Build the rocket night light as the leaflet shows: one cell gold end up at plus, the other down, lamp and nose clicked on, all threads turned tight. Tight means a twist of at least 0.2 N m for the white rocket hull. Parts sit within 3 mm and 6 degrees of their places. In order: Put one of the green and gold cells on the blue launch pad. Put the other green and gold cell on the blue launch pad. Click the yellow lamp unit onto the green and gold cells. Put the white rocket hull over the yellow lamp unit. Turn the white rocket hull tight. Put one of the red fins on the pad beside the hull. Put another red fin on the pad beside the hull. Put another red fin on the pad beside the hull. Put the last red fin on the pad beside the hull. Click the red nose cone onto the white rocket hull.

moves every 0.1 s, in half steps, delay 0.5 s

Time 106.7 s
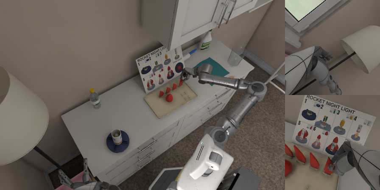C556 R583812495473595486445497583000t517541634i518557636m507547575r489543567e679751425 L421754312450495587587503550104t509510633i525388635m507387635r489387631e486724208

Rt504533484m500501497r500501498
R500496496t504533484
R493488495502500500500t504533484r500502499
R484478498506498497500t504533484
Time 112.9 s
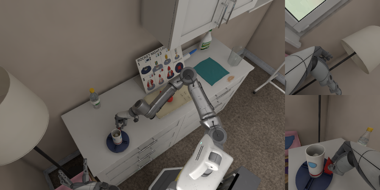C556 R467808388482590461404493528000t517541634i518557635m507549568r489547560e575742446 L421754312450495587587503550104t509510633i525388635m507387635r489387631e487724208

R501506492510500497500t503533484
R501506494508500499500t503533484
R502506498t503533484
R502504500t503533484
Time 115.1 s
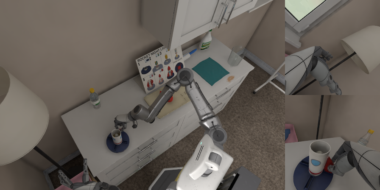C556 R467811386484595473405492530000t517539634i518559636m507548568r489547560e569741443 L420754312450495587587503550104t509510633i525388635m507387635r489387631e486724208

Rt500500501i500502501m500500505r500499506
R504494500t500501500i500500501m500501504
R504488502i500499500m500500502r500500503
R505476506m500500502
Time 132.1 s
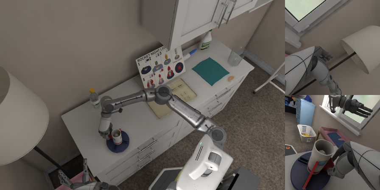C556 R452811376512599488470492405011t515531634i516570636m507547579r489544571e536755420 L421754312450495587587503550104t509510633i525388635m507387635r489387631e487724208

R513444529507498505500e514466503
R521446544511496511500e524464516
R527452566516494516500e537464528
R531456581520494520500e548464535
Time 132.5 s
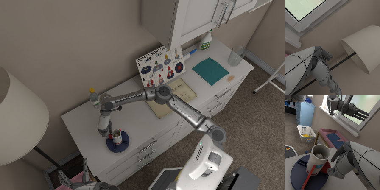C556 R451804377512599488470492405012t515530634i516570636m507547580r489544571e536753419 L421754312450495587587503550104t509510633i525388635m507387635r489387631e487724208

R542464594526492521500e561466544
R553474601529488523500e572472551
R567486600529484523500e584480558
R580498592526482517500e590490557
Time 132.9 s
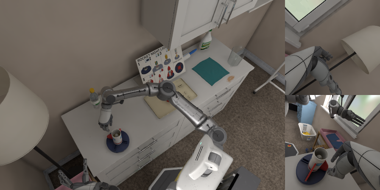C556 R454793385506600494472496404012t515530634i516570636m507547580r489544571e539746421 L421754312450495587587503550104t509510633i525388635m507387635r489387631e487724208

R593508585521480512500e596498554
R601516578517480510500e598502550
R606522571515478507500e599508544
R608526567512478503500e596516538
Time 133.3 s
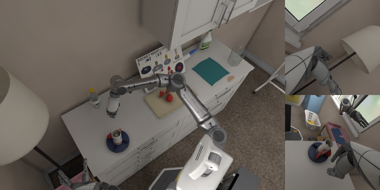C556 R462786406489598513479510403012t515530634i516570636m507547580r489544571e554738432 L421754312450495587587503550104t509510633i525388635m507387635r489387631e487724208

R607526565510478503500e596518532
R609526565506478503500e597518526
R611526565504476502500e594518518
R612524567502474500500e592520513
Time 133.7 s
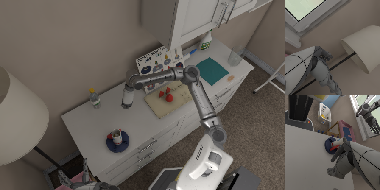C556 R481789424475594525491524403012t515530634i516570636m507547580r489544571e576736444 L421754312451495587587503550104t509510633i525388635m507387635r489387631e487724208

R610518569498474500500e589520507
R610512569494474501500e585518501
R610506571490474501500e574518498
R608502571488472501500e564516495
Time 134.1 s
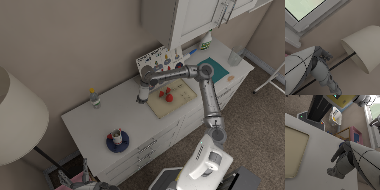C556 R504794439467591527506531405012t515530634i516570636m507547580r489544571e599739451 L421754312451495587587503550104t509510633i525388635m507387635r489387631e487724208

R608500573486472499500e550514495
R606500575484472500500e534514496
R598508574482472500500e518514500
R585518568484474500500
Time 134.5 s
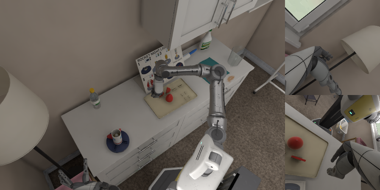C556 R530798455460590517527529408012t515530634i516570636m507547580r489544571e624744452 L421754312451495587587503550104t509510633i525388635m507387635r489387631e487724208

R559522550490480499500
R536520533494488499500
R518510514
hold
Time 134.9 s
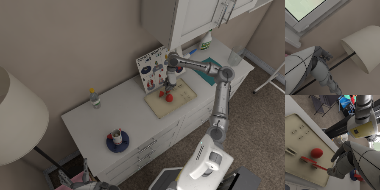C556 R550798468457590500543521412012t515530634i516570636m507547580r489544571e633746451 L421754312451495587587503550104t509510633i525388635m507387635r489387631e487724208

hold
R500500498
hold
hold
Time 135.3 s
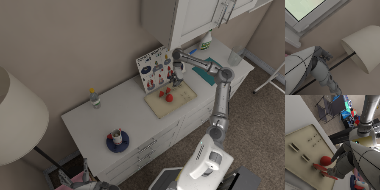C556 R561803478457589487554514417012t515530634i516570636m507547580r489544571e634750452 L421754313450495587587503550104t509510633i525388635m507387635r489387631e486724208

R500498498
R498498496
hold
hold
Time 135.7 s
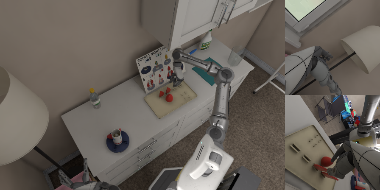C556 R561803478458590488554514417012t515530634i516570636m507547580r489544571e634750452 L421754312450495587587503550104t509510633i525388635m507387635r489387631e486724208

hold
R498510498
R492522497500498500500
R487538495
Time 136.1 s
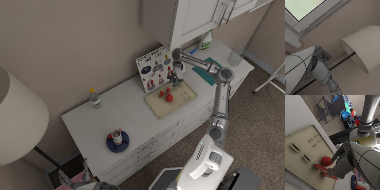C556 R561803477458590488554514417012t515530634i516570636m507547580r489544571e634750452 L421754312450495587587503550104t509510633i525388635m507387635r489387631e486724208

R483546494
R485544493
R489536495t500502500i500497500
R494524497t501505500i501494500e488504503
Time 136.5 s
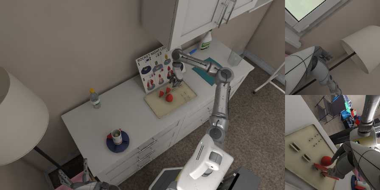C556 R560804477458590488554514417012t515530634i516570636m507547580r489544571e634750452 L421754312450495587587503550104t509510633i525388635m507387635r489387631e486724208

R496512496t501505500i501494500
R500502496t501505500i501493500
R504500496t501504500i501494500
R504498496t501504500i501494500
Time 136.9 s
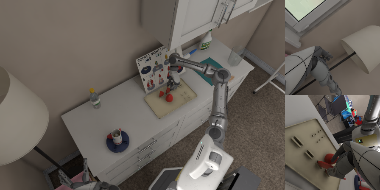C556 R557814477458590487555514417012t515530634i516570636m507547580r489544571e631754454 L421754312450495587587503550104t509510633i525388635m507387635r489387631e486724208

R504498496t501504500i501494499
R503498494t500504500i500495499
Rt501505499i501493498
Rt502518493i503481492m500500497r500500498
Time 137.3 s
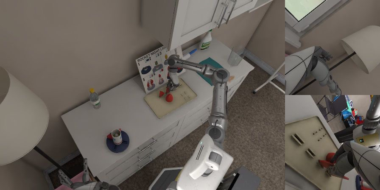C556 R556817476458590487555514417002t516536634i517563636m507547580r489544571e630754454 L421754312450495587587503550104t509510633i525388635m507387635r489387631e487724208

R502498498t503530486i506470484r500500497
R502490498t504533483i507467481m500500496r500500497
R502480498t504533483i507467481m500500497r500500497
R502468498t504533484m500500497r500500497
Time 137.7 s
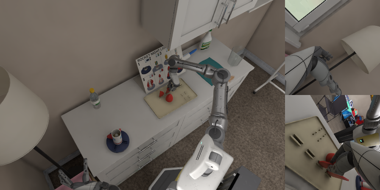C556 R557817475458590488554514417000t517539635i518558636m507547580r489544571e631754454 L421754312450495587587503550104t509510633i525388635m507387635r489387631e486724208

R502462500t504532484m500500497r500500497
R502466500t504532484m500500497r500501497
R500476498t504532484m500500497r500501497
R500486498t504532484m500500497r500501497
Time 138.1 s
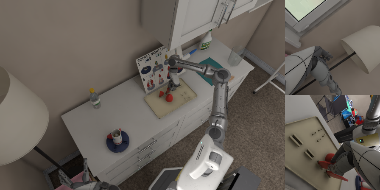C556 R557816475458590487555514417000t517541634i518556635m507547576r489544568e631754453 L421754312450495587587503550104t509510633i525388635m507387635r489387631e486724208

Rt504532484m500500497r500501497
Rt504532484m500501497
Rt503532484r500501499
R502496498t503532484m500501498r500501499
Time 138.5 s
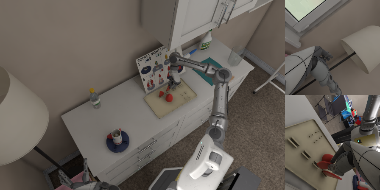C556 R557809475458590488554514417000t517541634i518556635m507547572r489544564e632752453 L421754312450495587587503550104t509510633i525388635m507387635r489387631e486724208

R499488490500504500500t503532484m500501499
R496476480500510500500t503532484
R494460464504516500500t503532484
R495446450508522497500t503532484
R498440438510528497500t503532484
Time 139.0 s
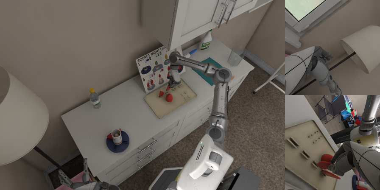C556 R557808475458590487555514417000t517541634i518556635m507548568r489546561e632751453 L421754312450495587587503550104t509510633i525388635m507387635r489387631e486724208

R499438430510532495500t503532484
R497436416509536493500t503532484
R492438404511538491500t503532484e530468477
R483442391509540489500t503532484e514468482
